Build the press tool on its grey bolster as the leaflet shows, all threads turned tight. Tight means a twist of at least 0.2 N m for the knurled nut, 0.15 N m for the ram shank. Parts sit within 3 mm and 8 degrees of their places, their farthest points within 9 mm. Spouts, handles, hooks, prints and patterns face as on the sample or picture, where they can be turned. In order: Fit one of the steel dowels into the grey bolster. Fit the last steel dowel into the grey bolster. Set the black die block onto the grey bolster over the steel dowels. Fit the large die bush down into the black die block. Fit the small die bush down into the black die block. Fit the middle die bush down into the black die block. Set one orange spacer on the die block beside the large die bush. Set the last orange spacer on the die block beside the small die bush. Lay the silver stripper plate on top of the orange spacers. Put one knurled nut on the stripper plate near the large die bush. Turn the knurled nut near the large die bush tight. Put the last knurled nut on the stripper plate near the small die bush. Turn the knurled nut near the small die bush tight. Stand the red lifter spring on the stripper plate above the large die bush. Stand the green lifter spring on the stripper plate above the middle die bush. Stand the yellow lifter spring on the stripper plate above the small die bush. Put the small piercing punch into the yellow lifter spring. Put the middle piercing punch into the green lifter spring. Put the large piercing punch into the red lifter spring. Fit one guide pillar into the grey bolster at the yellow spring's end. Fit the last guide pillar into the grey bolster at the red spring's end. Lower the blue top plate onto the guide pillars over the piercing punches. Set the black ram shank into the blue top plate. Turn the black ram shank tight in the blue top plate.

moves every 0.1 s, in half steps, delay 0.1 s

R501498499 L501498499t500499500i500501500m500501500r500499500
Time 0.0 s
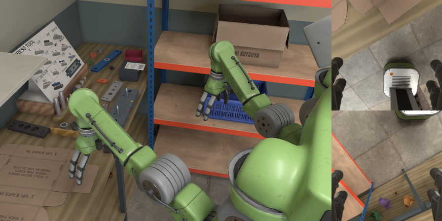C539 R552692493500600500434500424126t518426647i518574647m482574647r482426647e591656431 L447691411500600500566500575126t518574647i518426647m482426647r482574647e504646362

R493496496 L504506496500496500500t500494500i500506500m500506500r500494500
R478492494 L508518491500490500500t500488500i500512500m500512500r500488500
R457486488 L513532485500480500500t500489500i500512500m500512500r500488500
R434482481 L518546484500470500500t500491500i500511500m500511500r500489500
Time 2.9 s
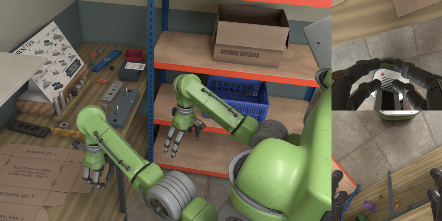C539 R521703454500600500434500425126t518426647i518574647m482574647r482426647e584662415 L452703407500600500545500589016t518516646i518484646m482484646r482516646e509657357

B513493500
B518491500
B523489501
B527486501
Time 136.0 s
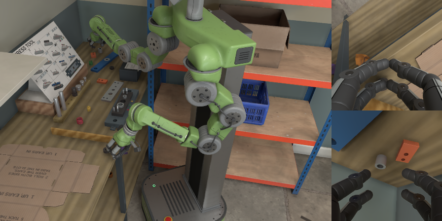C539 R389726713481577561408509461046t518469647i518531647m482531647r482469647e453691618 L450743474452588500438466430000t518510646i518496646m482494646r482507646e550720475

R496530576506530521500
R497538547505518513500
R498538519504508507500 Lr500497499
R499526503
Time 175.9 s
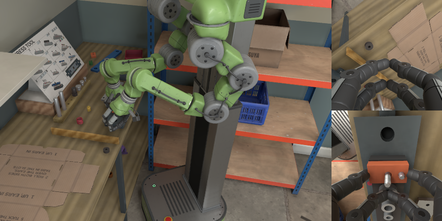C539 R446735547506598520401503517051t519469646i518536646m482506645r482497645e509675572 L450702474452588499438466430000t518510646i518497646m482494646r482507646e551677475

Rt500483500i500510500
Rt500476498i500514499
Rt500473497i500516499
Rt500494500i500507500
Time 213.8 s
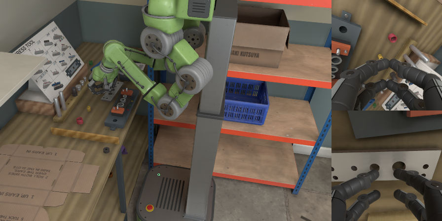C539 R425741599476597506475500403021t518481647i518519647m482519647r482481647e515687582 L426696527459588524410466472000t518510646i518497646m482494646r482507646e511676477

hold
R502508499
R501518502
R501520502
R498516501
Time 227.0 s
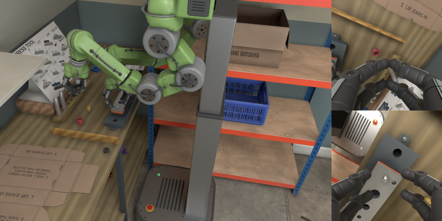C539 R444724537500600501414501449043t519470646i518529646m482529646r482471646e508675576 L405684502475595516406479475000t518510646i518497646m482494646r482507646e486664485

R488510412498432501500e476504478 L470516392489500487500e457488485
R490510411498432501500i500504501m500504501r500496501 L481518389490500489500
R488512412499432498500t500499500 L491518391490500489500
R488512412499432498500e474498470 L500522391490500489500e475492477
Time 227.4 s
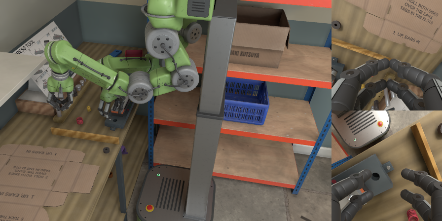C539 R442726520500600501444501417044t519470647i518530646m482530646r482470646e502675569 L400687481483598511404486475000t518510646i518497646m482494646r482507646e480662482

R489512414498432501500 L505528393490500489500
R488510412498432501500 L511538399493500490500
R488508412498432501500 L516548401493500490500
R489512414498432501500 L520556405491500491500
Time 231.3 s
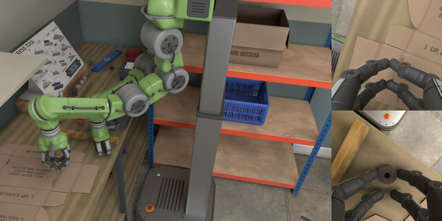C539 R435746481500600500544500410026t519480646i518522646m482512647r482488647e483672541 L408713432499600500403499476000t518510646i518497646m482494646r482507646e474667470

R503498501m500495500r500505500
Rm500495500r500505500
Rt500502500i500498500m500498499r500502499
Rt500506498i500492498m500493496r500507496
Rt500510497i500485496m500487493r500513493
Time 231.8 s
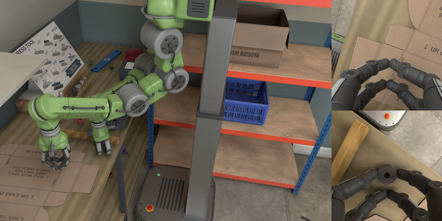C539 R435746481500600500544500410026t519480647i518522646m482507647r482493647e484672541 L408713432499600500403499476000t518510646i518497646m482494646r482507646e474667470

Rt500511495i500484494m500485492r500515492
Rt500511496i500484494m500485493
R503496501
R503486501
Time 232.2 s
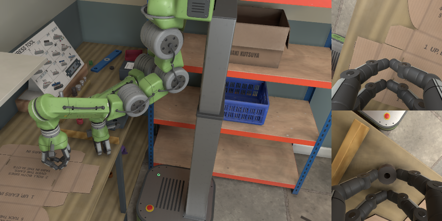C539 R435746481500600500544500410022t519482646i518520646m482505645r482494645e484672541 L408713432499600500403499476000t518510646i518497646m482494646r482507646e474667470

R503472505500498500500
R504454518500488500500
R510442533500474500500
R514444551500454500500
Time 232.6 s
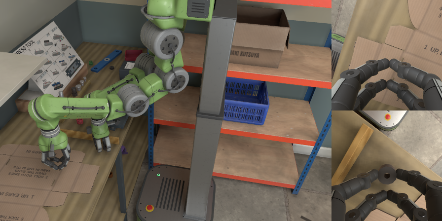C539 R436739483500600500550500413022t519482646i518520646m482505645r482494645e486672544 L408713432499600500403500476000t518510646i518497646m482494646r482507646e474667470

R516454570500440500500
R516464579502434499500
R518468578502432499500
R518470578501432497500 L501498502
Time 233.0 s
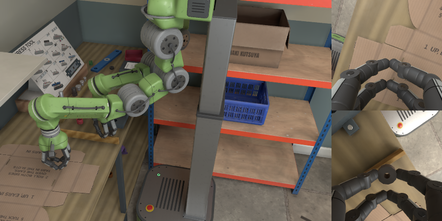C539 R439730497500600499581500442022t519482646i518520646m482505645r482494645e492676556 L408713432499600500403499476000t518510646i518497646m482494646r482507646e474667470

R518472578501432497500
R518472578500432500500
R518472578500432500500
R518472578502432499500
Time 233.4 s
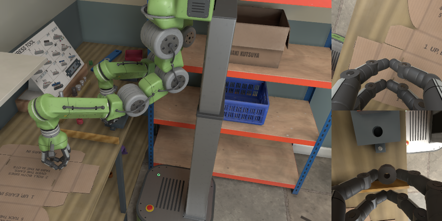C539 R442725512500600499598500481022t519482646i518520646m482505645r482494645e497678564 L408713432499600500403500476000t518510646i518497646m482494646r482507646e474667470

R518472578502432499500
R518472578500432500500
R517476576500434500500
R516496568502440499500e532496529
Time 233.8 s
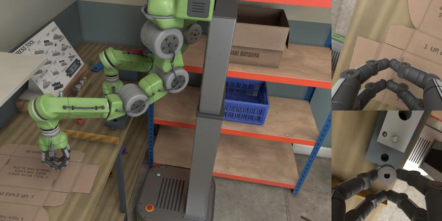C539 R445719528501600498595500530022t519482646i518520646m482505645r482494645e504679572 L408713432499600500403500476000t518510646i518497646m482494646r482507646e474667470

R512518556502452499500e530500525
R508532534502472499500e521506516
R504534513500488500500e510514506
R504522503e504510503 Le500492500
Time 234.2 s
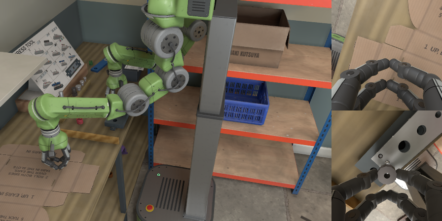C539 R448722539501600499579499561022t519482646i518520646m482505645r482494645e511681578 L408713432499600500403499476000t518510646i518497646m482494646r482507646e474667470

Re500504500
hold
L505500502499500498500
hold
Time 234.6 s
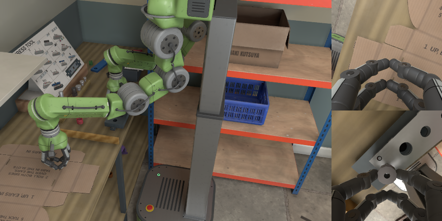C539 R448724539501600499578500562022t519482646i518520646m482505645r482494645e511681578 L408713432500600500403500476000t518510646i518497646m482494646r482507646e474666470

hold
hold
R500504504 L501498502
R500508504
R499506503
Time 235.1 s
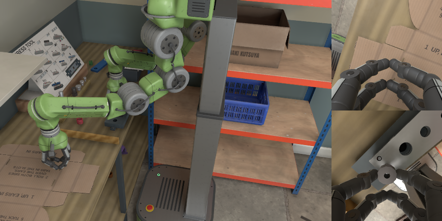C539 R448724539501600499578500562022t519482646i518520646m482505645r482494645e511681578 L408713432500600500403500476000t518510646i518497646m482494646r482507646e474666470

R501504502
R504504503
R503504501
R503504501
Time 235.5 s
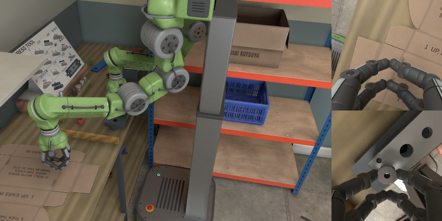C539 R447726540502600499578500562022t519482646i518520646m482505645r482494645e511682578 L408713432500600500403500476000t518510646i518497646m482494646r482507646e474666470

R501504502
hold
hold
hold
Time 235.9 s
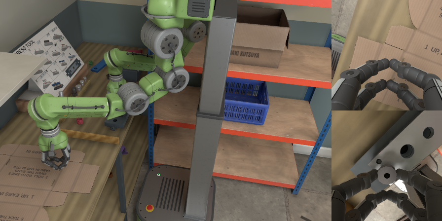C539 R447727540501600499578500562022t519482646i518520646m482505645r482494645e511682578 L408713432500600500403500476000t518510646i518497646m482494646r482507646e474666470

R505502502501500502500
R505506502502500504500
R504506500
R503504501501504502500
R500502500500518500500
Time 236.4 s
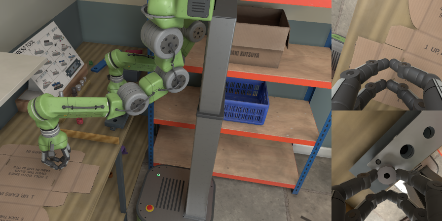C539 R447728540500600500579500562022t519482646i518520646m482505645r482494645e512683579 L408713432500600500403500476000t518510646i518497646m482494646r482507646e474666470

R497500499500538500500
R492498497500570500500
R487500497500598500500
R487500500500612500500
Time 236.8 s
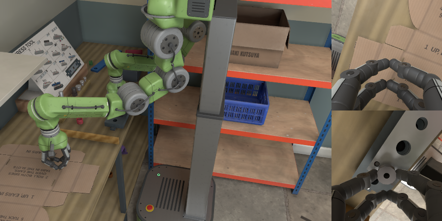C539 R446728539500600500596500528022t519482646i518519646m482505645r482494645e510681578 L408713432500600500403500476000t518510646i518497646m482494646r482507646e474666470

R486498503500614500500
R486498507500614500500
R487500511500614500500e492488497
R488500512500614500500e496492500
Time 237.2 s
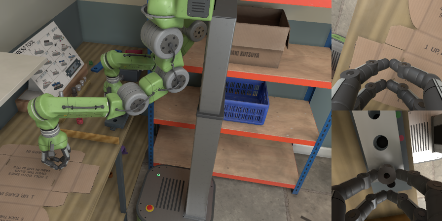C539 R443728539500600500590500456022t519482646i518519646m482505645r482494645e509678577 L408713432500600500403500476000t518510646i518497646m482494646r482507646e474666470

R492498515500614500500
R495498518501614502500
R498500519501614502500
R501500520498614501500
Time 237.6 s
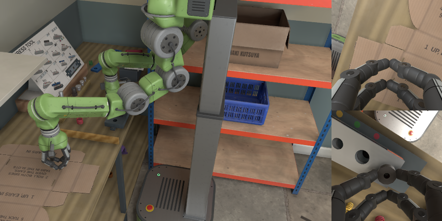C539 R440728542500600500527500404022t519482646i518519646m482505645r482494645e508675577 L408713432500600500403500476000t518510646i518497646m482494646r482507646e474666470

R505498520498614501500
R509498518500614500500
R511500517500612500500 Lm500503498
R513500514500612500500e515492508
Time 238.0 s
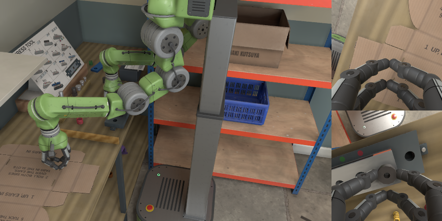C539 R441729546500600500446500416022t519482646i518520646m482505645r482494645e511672579 L408713432500600500403500476000t518510646i518497646m482494646r482507646e474666470

R517498512500614500500
R518498509500614500500
R520500504500614500500e517490507
R521500501500614500500e514498506
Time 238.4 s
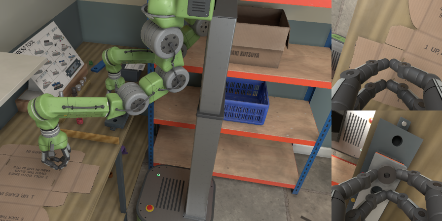C539 R444729548500600500401500483022t519482646i518519646m482505645r482494645e514669580 L408713432500600500403500476000t518510646i518497646m482493646r482507646e474666470

R519500497500614500500e512502505
R517500494500614500500e509502505
R516498492500614500500e506502504
R513500489500614500500e504498503
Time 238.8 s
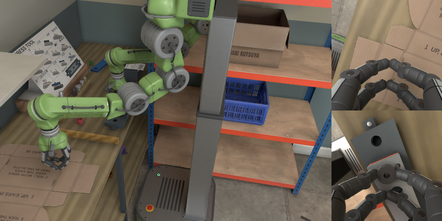C539 R448729547500600500422500562022t519482646i518519646m482505645r482494645e516669581 L408713432500600500403500476000t518510646i518497646m482493646r482507646e474666470

R510500488500606500500e500500500
R507500492500568500500e500502500
Re500504500
hold
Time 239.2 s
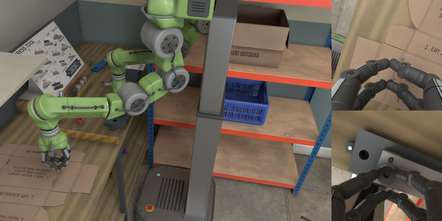C539 R449729544500600500481500598022t519481646i518519646m482505645r482494645e517669581 L408713432500600500403500476000t518510646i518497646m482493646r482507646e474666470

hold
R503500505500494500500t500509497i500489497m500489495r500511495
R503500505500486500500t500503499i500496499m500496498r500504498 Lm500504499
R503500505500476500500t500499500i500501500m500501500r500499500
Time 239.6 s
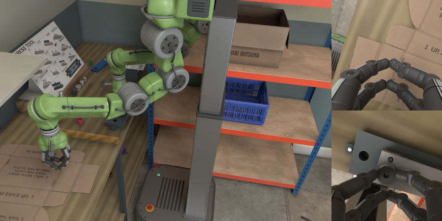C539 R449729544500600500480500598022t519481647i518519646m482505646r482494645e517669582 L408713432500600500403500476000t518510646i518497646m482493646r482507646e474666470

R502500508500464500500t500499500i500501500m500501500r500499500
R497500513500434500500t500498500i500502500m500502500r500498500
R494500514501406502500t500498500i500502500m500502500r500498500
R491498513501392502500t500495500i500506500m500507500r500493500
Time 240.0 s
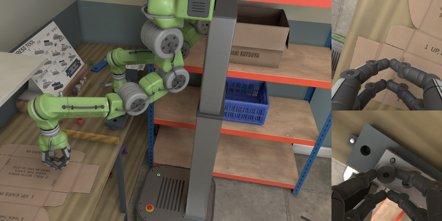C539 R449729546500600500444500583028t519478647i518521646m482508646r482492646e517671582 L408713432500600500403500476000t518510646i518497646m482494646r482507646e474666470

R487498511500388500500t500494499i500506500m500514500r500486500
R485498510500386500500t500497500m500514501r500487501
R485498505500386500500t500501500i500501501r500490501
R485500501500386500500t500503500i500498500
